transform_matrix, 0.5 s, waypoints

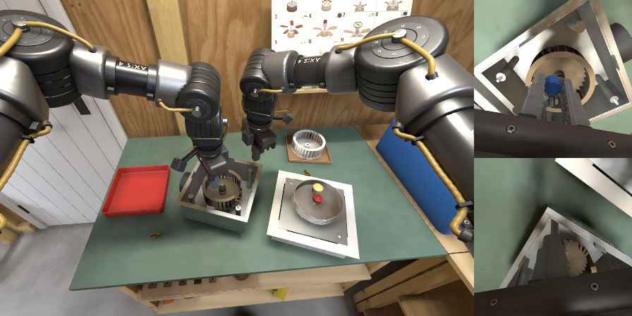R 596 -60 157, 0 0 -100, -87 -49 0, 0. L 498 67 162, 1 0 -100, 87 49 1, 21. Base. Head 0 47. Camera 129 -1 649, 68 0 -73, 0 -100 0
right matrix: 0.490 -0.872 0.000 0.596 -0.872 -0.490 0.003 -0.060 -0.002 -0.001 -1.000 0.157; gripper: 0.000
left matrix: -0.492 0.871 0.010 0.498 0.871 0.492 0.003 0.067 -0.002 0.011 -1.000 0.162; gripper: 0.021
base: 0.000 0.000 0.000
head: 0.001 0.819

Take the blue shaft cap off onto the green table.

right matrix: 0.490 -0.872 0.000 0.544 -0.872 -0.490 0.003 0.035 -0.003 -0.001 -1.000 0.152; gripper: 0.042
left matrix: -0.491 0.871 0.001 0.407 0.871 0.491 -0.001 0.121 -0.002 0.000 -1.000 0.132; gripper: 0.000
